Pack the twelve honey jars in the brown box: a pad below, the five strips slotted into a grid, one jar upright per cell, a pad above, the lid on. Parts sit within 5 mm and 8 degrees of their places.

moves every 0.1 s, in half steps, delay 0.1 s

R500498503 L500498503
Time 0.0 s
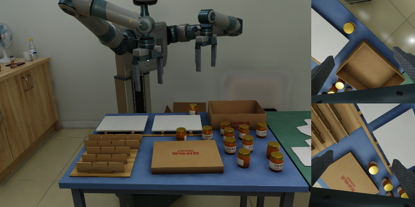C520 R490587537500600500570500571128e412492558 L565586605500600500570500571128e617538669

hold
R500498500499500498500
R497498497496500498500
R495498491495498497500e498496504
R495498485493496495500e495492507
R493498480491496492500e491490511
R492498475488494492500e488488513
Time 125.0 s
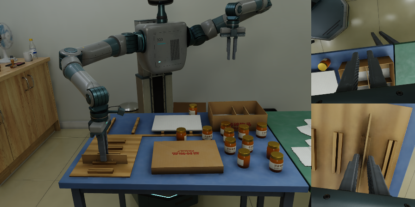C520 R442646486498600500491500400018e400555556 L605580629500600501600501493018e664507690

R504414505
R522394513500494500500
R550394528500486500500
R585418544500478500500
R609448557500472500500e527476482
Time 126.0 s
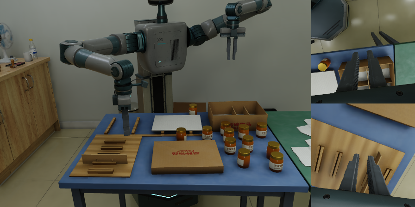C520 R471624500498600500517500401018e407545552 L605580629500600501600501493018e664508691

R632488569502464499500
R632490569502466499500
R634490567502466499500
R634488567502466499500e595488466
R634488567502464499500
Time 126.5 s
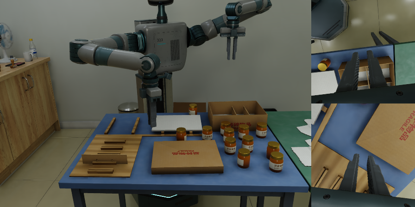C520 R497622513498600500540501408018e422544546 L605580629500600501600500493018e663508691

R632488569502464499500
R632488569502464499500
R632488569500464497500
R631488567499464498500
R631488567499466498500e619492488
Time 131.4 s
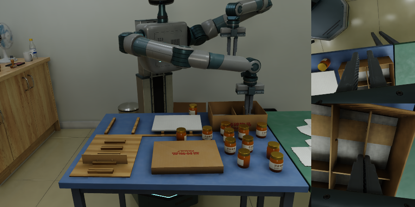C520 R614644571500600500600500494002e530560568 L605580629499600501600501493018e664507690

hold
hold
R497498503
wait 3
R498482501
R498466501
R497448500
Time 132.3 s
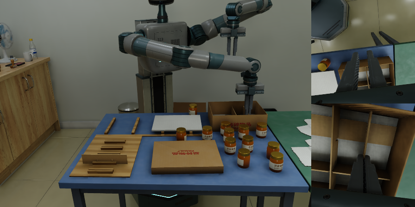C520 R614643571500600500600500493002e530559568 L605580629499600501600501493018e664507690

R497436500
R496422501
R496408501
R492386499500502500500
R480374496500504500500
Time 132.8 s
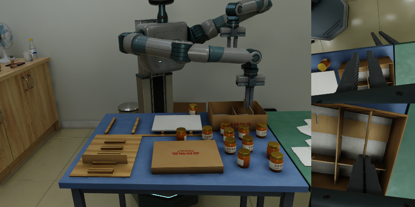C520 R614629570500600500600500493002e529550567 L605580629499600501600501493018e664507690

R446388483500514500500
R410416466500524500500
R379454454501532502500
R362482447503536500500
R355500445503536500500
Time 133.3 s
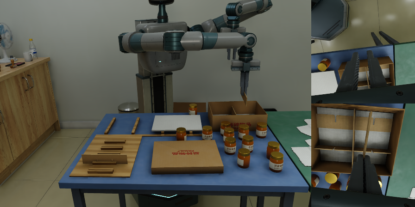C520 R601612565500600499598499481002e513540556 L605580629499600501600501493018e664507690

R353508444501538502500
R353508444501538502500e365496444
R354510446501538502500e365498452
R355510445501538502500e364496461
R355510445501538502500
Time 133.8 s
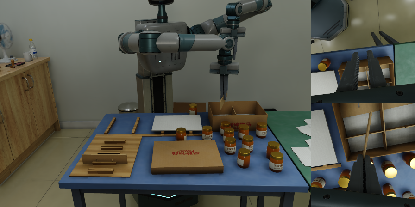C520 R573613554501600500590499456002e485539544 L605580629499600501600501493018e664507691

R354510443501538502500
R353510444501538502500
R353510444501538502500
R354510446500538500500
R355510445498538501500
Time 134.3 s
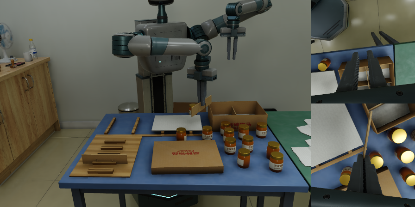C520 R544615542500600500576500434002e456540540 L605580629499600501600501493018e664508691

R355510445498538501500e370506511
R355510445500538503500e371502518
R355508445501538502500
R355510445500538500500
R355508445500538500500
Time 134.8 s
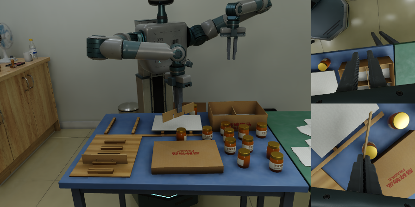C520 R516618531500600500556500417002e429541544 L605580629499600501600501493018e664508691

R355510445500538500500
R357510446500538500500
R358510445498538501500e403508543
R358510445500538503500
R357508443500538503500
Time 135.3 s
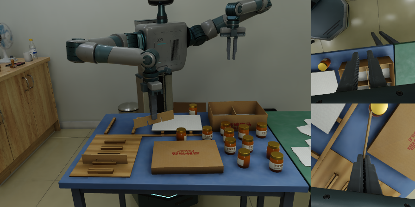C520 R488620519501600500533500405002e407544552 L605580629499600501600501493018e664508691

R355508445500538500500
R355508445498538501500
R357510446498538501500
R360518446498536501500e446512538
R366534448498534501500e456510535
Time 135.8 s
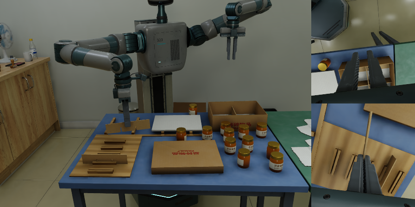C520 R460622508500600500507500400002e392547562 L605580629499600501600501493018e664508691

R394564459498528501500
R425592474498520501500
R460592487
R480578496
R494548500
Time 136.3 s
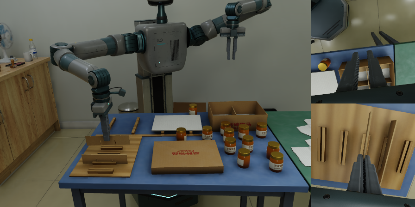C520 R442636501500600500491500400002e388551564 L605580629500600501600500493018e664508691

hold
hold
hold
hold
hold
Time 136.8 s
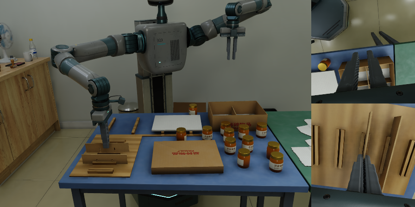C520 R442641501500600500491500400002e389552564 L605580629500600501600500493018e664508691

hold
R503498503
R504498505
hold
R503496503
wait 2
R501500502
R500504503501500502500
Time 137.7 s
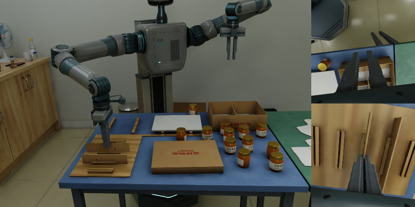C520 R442641501500600500491500400002e389552564 L605580629500600501600500493018e664508691

R500510503500500503500
R500510503501500504500
R500508500
R500504500
R500502500
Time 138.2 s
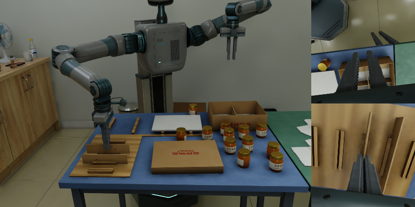C520 R442643501498600501491500400002e390553563 L605580629500600501600500493018e664508691

R498502501
R500504503
R500508503
R500510503
R500512503
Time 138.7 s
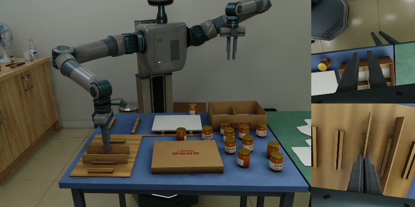C520 R442644501498600501491500400002e390553563 L605580629500600501600500493018e664508691

hold
R500506503
hold
hold
hold
hold
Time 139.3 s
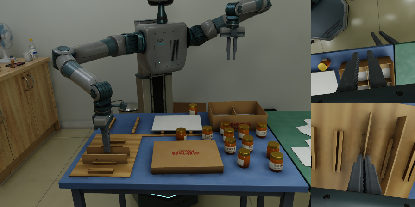C520 R442646501498600501491500400002e390554563 L605580629500600501600501493018e664508691

hold
hold
hold
R498500501500500500516
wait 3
R501492502
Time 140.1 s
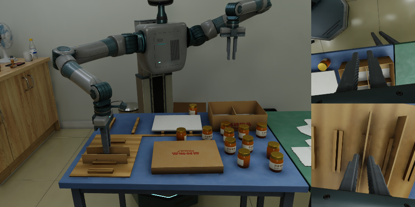C520 R442646501498600501491500400018e390554563 L605580629500600501600500493018e664508691

R501476502
R503452503
R505418503
R518394511500496500500
R549394524499486498500e508464494
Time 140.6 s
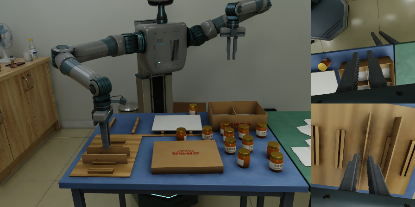C520 R443636501498600500491500400018e389551564 L605580629500600501600500493018e664508691

R582412541500476500500e521464485
R611442553500468500500
R627466560500464500500
R634480565500462500500
R637486565502460499500
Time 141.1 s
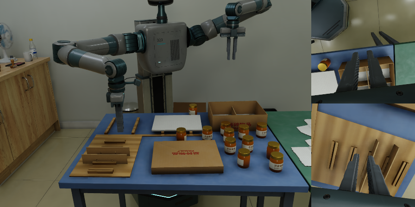C520 R463624510498600499511500401018e395546559 L605580629500600501600501493018e664508690

R637486565502460499500
R637488565502460499500e586484450
R637488565502460499500e592488451
R637486565502460499500e600486451
R638488566502460499500e607490453
